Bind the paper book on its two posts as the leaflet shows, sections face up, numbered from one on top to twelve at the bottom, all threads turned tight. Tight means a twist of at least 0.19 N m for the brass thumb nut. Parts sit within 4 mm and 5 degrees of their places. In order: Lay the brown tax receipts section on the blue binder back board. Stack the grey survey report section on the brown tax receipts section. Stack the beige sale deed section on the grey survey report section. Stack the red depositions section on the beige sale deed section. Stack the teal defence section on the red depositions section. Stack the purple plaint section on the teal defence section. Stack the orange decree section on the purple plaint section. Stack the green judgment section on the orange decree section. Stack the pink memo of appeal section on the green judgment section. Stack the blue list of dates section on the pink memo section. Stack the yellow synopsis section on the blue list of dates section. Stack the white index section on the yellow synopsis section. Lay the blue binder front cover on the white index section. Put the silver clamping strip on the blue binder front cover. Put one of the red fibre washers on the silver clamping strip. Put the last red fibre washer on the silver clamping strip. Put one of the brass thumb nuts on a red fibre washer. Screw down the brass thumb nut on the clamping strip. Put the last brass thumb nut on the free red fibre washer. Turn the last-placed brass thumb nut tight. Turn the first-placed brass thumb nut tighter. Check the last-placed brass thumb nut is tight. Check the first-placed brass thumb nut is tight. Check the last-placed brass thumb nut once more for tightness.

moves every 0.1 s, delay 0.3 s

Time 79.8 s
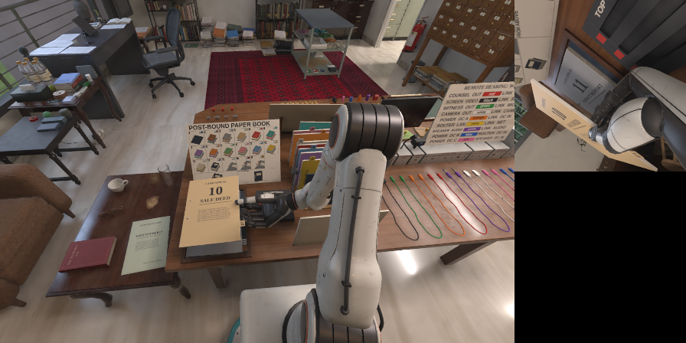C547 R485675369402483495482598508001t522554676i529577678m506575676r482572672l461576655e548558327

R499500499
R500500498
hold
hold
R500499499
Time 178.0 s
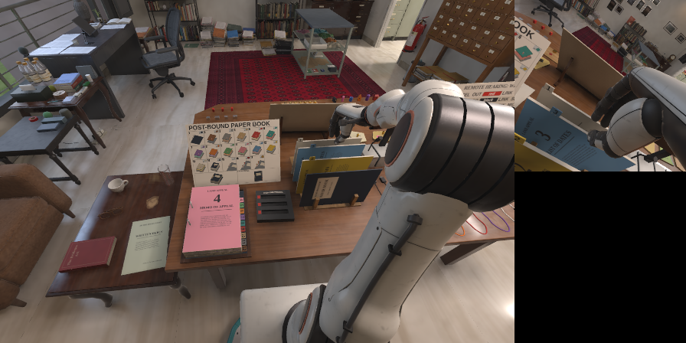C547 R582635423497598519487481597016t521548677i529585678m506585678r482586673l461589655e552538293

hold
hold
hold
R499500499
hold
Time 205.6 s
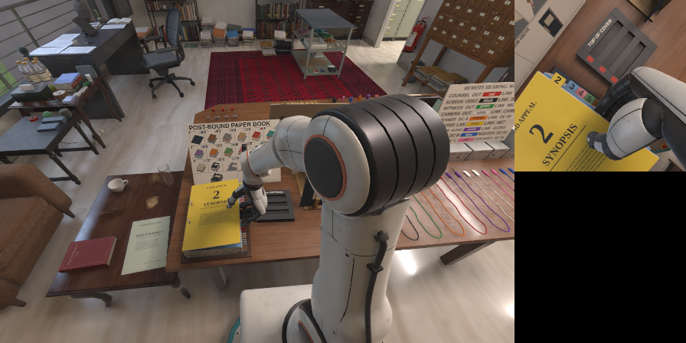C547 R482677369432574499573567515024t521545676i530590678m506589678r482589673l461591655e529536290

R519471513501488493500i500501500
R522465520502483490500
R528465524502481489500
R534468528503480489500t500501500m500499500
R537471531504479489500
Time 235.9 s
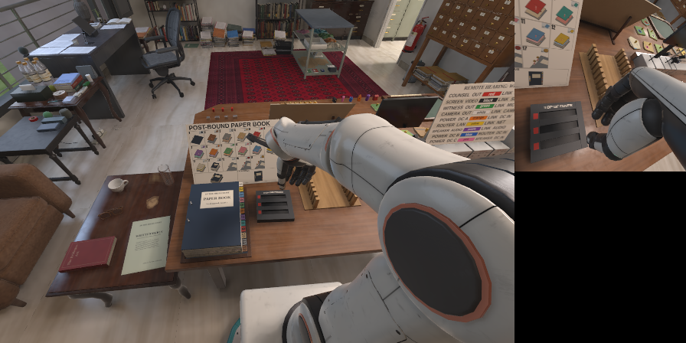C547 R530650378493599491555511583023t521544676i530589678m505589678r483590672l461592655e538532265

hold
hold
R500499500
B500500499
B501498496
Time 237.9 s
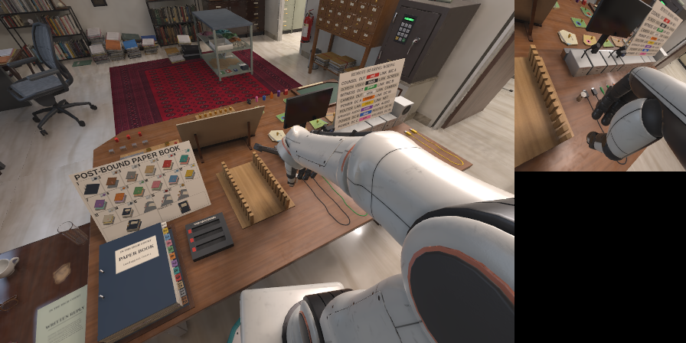C547 R536648380500600500543500590023t521544676i530589678m505589678r483590672l461592655e537532258

B519460417
B519460416
B519460418
B519460417
B519459416
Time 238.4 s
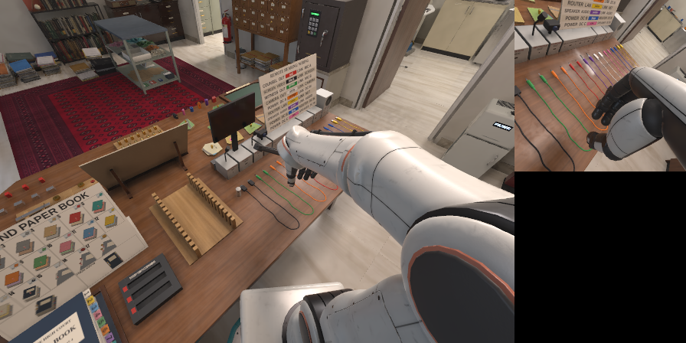C547 R536648380500600500543501590023t521544676i530589678m505589678r483590672l461592655e537532257

B519461419
B518462421
B518463423
B517464425
B517466429
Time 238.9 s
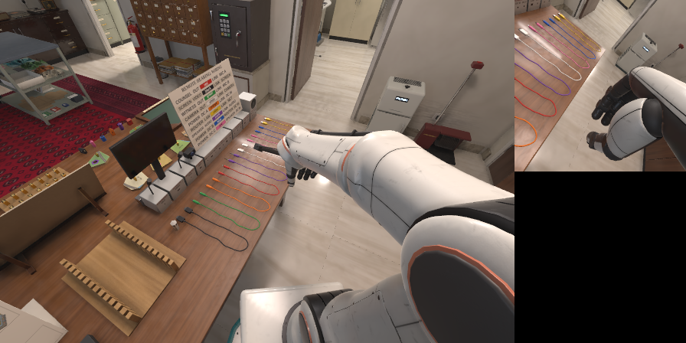C547 R536648380499600500543501590023t521544676i530589678m505589678r483590672l461592655e537532257

B516467431
B515469437
B514472442
B513474446
B512477452
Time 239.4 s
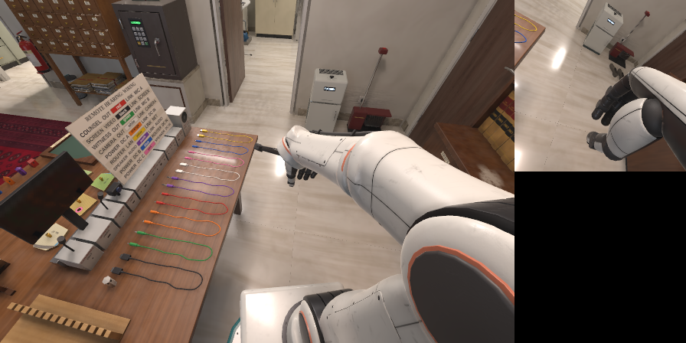C547 R536648380499600500543501590023t521544676i530589678m505589678r483590672l461592655e537532258

B511480457
B509483464
B507486470
B506489477
B504492483
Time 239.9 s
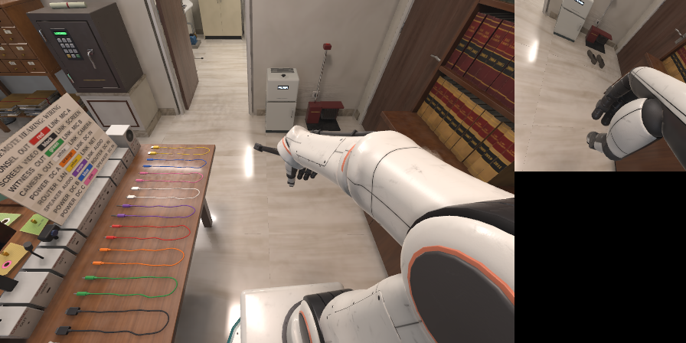C547 R536648380499600500543501590023t521544676i530589678m505589678r483590672l461592655e538532258

B502496490
B501499497
B504500500
B508500500
B513500500
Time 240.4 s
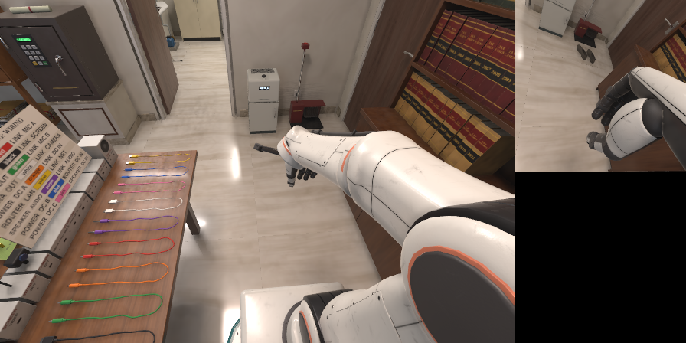C547 R536648380499600500543501590023t521544676i530589678m505589678r483590672l461592655e539532259

B518500500
B523500500
B527500500
B532500500
B537500500
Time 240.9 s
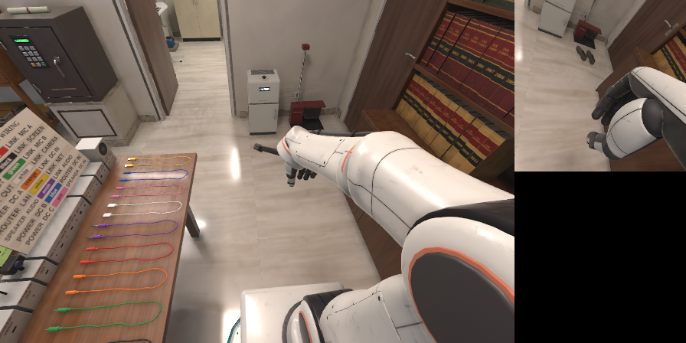C547 R536648380500600500543500590023t521544676i530589678m505589678r483590672l461592655e539532258

B541500500
B545500500
B549500499
B551500499
B556500500
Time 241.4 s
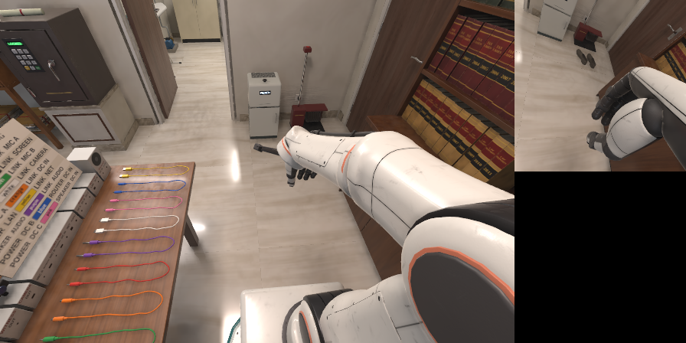C547 R536648380500600500543500590023t521544676i530589678m505589678r483590672l461592655e539532257

B559500500
B562500499
B564500499
B567500500
B568500500
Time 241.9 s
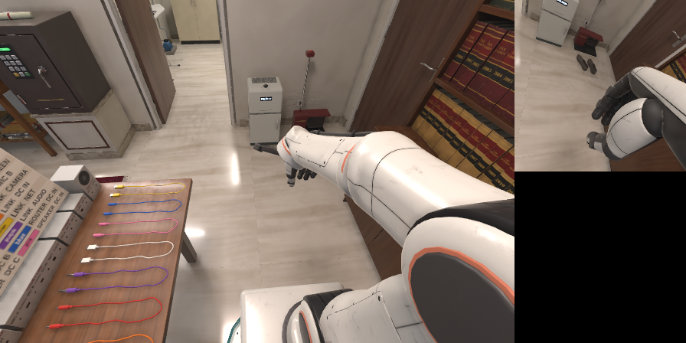C547 R536648380500600500543500590023t521544676i530589678m505589678r483590672l461592655e539532255

B571500499
B571500499
B572500499
B574500499
B574500500
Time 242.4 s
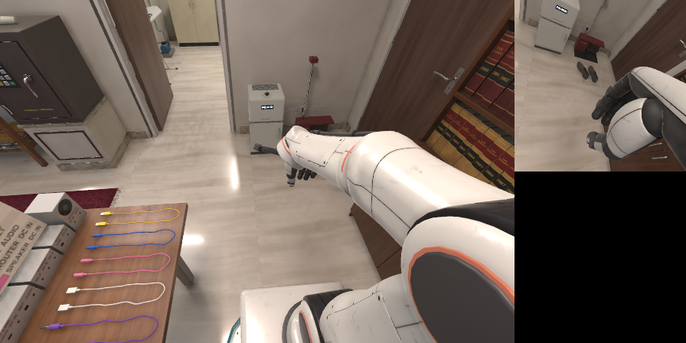C547 R536648380500600500543500590023t521544676i530589678m505589678r483590672l461592655e539532255

B574500500
B574500499
B573500499
B573500500
B572500500
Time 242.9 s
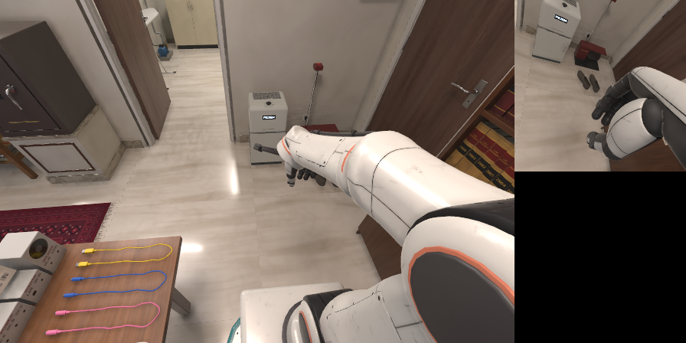C547 R536648380500600500543500590023t521544676i530589678m505589678r483590672l461592655e539532255

B568500499
B568500499
B565500499
B563500500
B560500500
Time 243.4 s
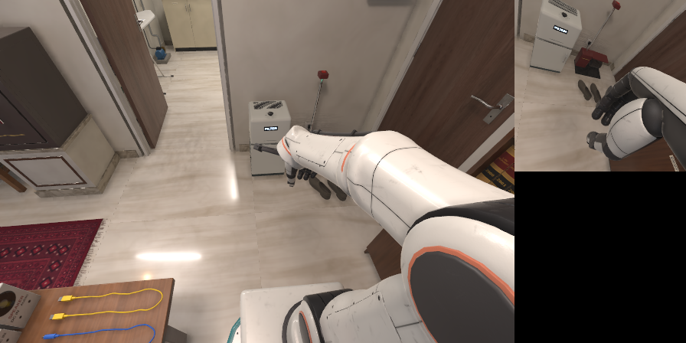C547 R536648380500600500543500590023t521544676i530589678m505589678r483590672l461592655e539532255

B558500499
B555500499
B550500500
B545500500
B542500500
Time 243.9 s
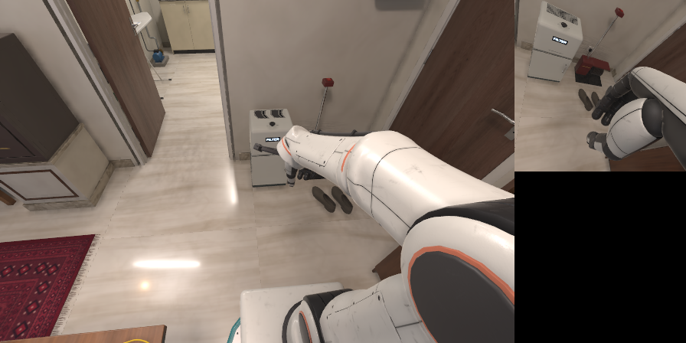C547 R536648380500600500543500590023t521544676i530589678m505589678r483590672l461592655e539532256

B538500500
B534500499
B529500499
B524500500
B520500500
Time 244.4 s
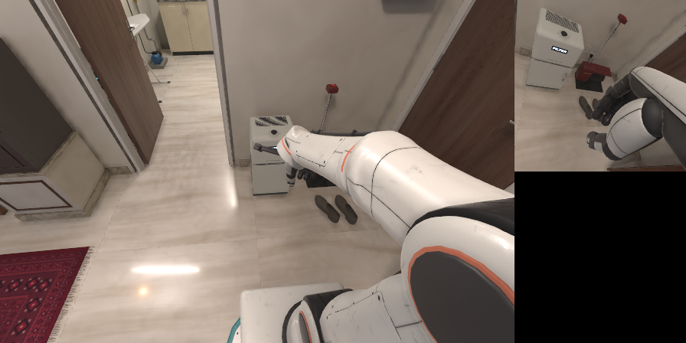C547 R536648380500600500543500590023t521544676i530589678m505589678r483590672l461592655e539532257

B515500500
B510500500
B504500500
B502500502
B505500507
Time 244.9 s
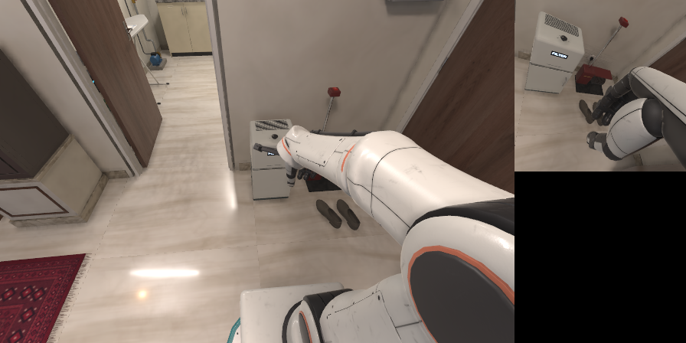C547 R536648380500600500543500590023t521544676i530589678m505589678r483590672l461592655e539532258

B510500513
B515500520
B519500527
B524500534
B528501539
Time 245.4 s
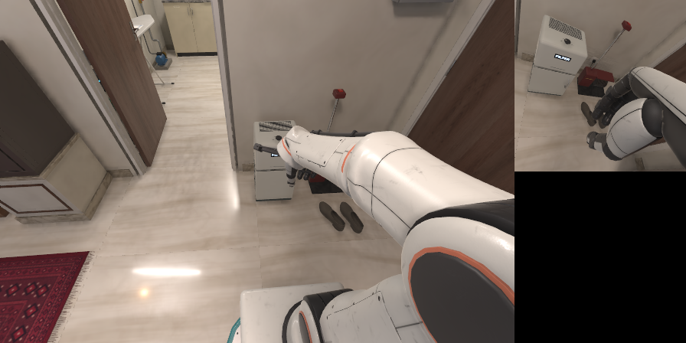C547 R536648380500600500543500590023t521544676i530589678m505589678r483590672l461592655e539532258

B532502544
B536502550
B540502556
B543502561
B546503566
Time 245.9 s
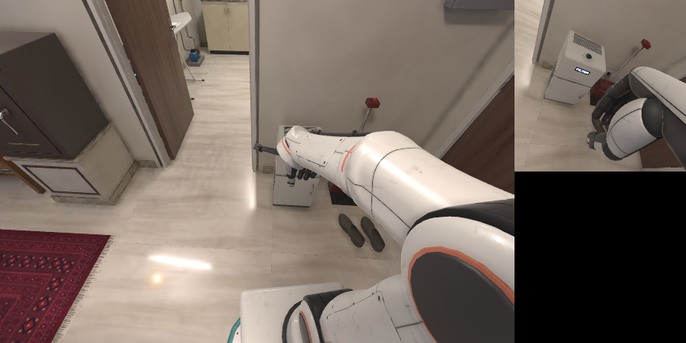C547 R536648380500600500543500590023t521544676i530589678m505589678r483590672l461592655e539532257

B549503569
B552503574
B554504576
B556504579
B557504580
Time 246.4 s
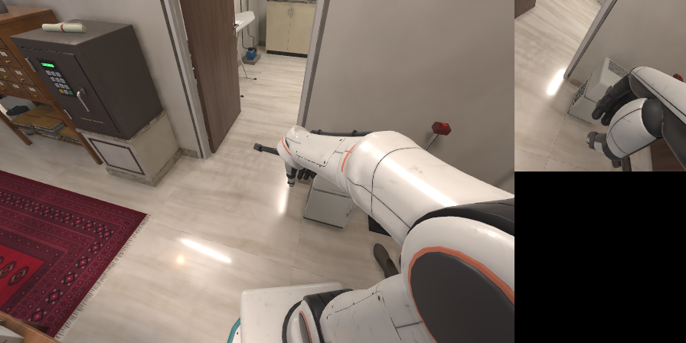C547 R536648380500600500543500590023t521544676i530589678m505589678r483590672l461592655e539532256

B557504581
B559505583
B559505583
B560505585
B558504582
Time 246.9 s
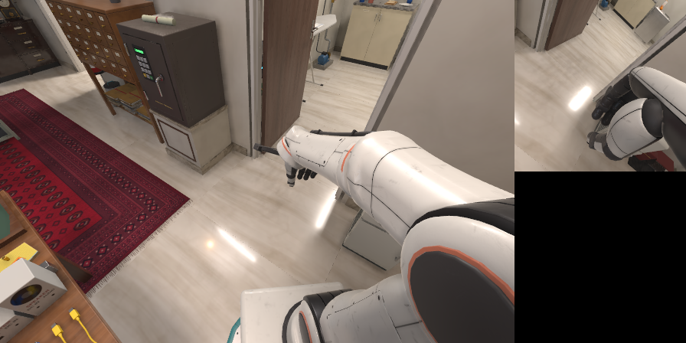C547 R536648380500600500543500590023t521544676i530589678m505589678r483590672l461592655e539532256

B557504581
B556504579
B555504578
B552504573
B550503570
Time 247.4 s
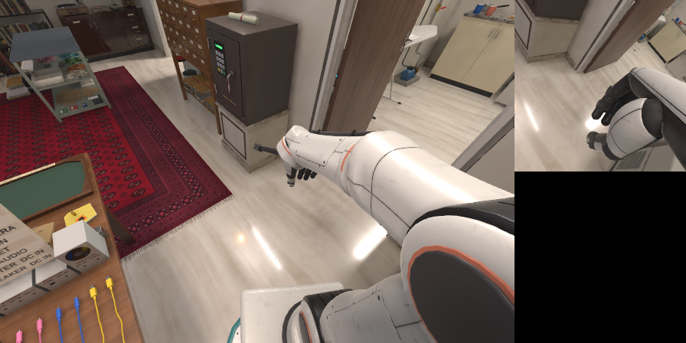C547 R536648380500600500543500590023t521544676i530589678m505589678r483590672l461592655e539532256

B548503567
B544503562
B541502558
B537501553
B533501547
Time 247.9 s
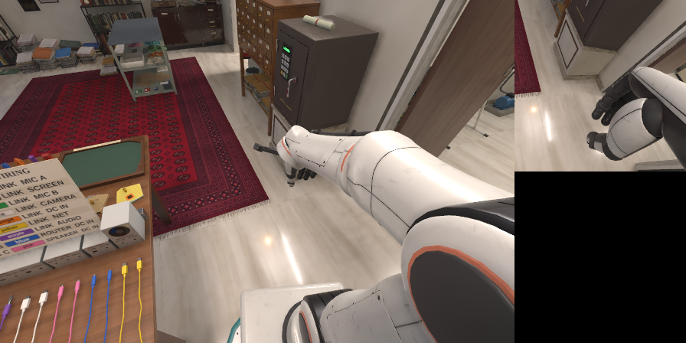C547 R536648380500600500543500590023t521544676i530589678m505589678r483590672l461592655e539532256

B530501541
B525501535
B520501529
B516501523
B511500516
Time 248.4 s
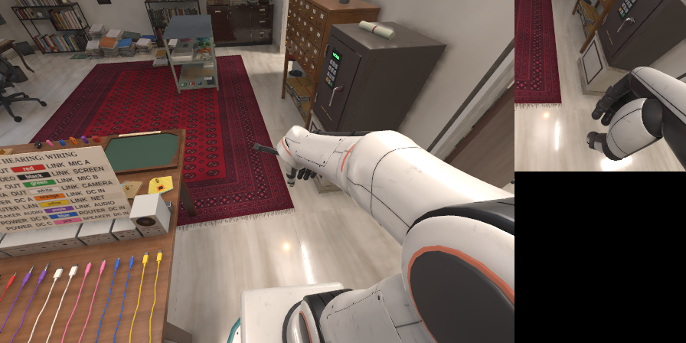C547 R536648380500600500543500590023t521544676i530589678m505589678r483590672l461592655e539532257

B507500509
hold
B503500500
B507500500
B511500500
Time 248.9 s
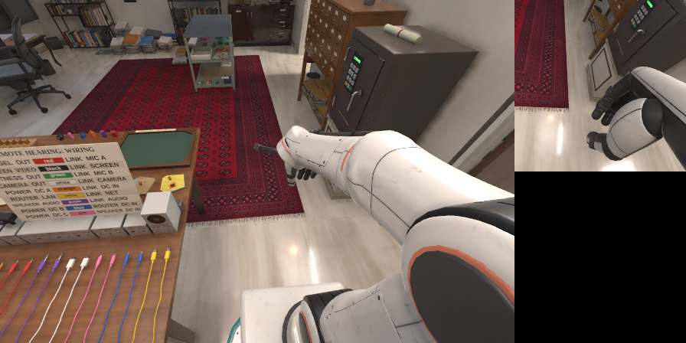C547 R536648380500600500543500590023t521544676i530589678m505589678r483590672l461592655e539532259

B516500500
B520500500
B524500500
B528500500
B531500500
